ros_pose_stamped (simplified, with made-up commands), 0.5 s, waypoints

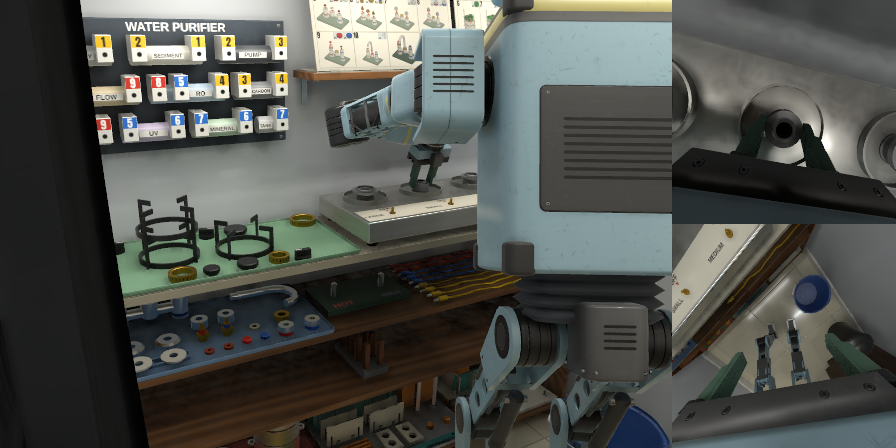R 310 -97 1053, 0 0 -100, 0 -100 0, 110. L 561 209 879, 30 16 -94, 48 -88 0, 47. Base. Camera -1009 421 1287, 95 2 -33, 2 -100 1
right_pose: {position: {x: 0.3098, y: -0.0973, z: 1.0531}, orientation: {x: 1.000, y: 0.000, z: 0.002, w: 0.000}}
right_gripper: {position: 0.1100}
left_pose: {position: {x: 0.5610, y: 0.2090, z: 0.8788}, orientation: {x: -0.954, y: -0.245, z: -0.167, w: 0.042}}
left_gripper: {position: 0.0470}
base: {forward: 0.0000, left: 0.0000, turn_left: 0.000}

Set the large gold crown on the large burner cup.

right_pose: {position: {x: 0.3097, y: -0.0975, z: 1.0531}, orientation: {x: 1.000, y: 0.000, z: 0.002, w: 0.000}}
left_pose: {position: {x: 0.5609, y: 0.2090, z: 0.8780}, orientation: {x: -0.954, y: -0.245, z: -0.167, w: 0.042}}
left_gripper: {position: 0.0590}
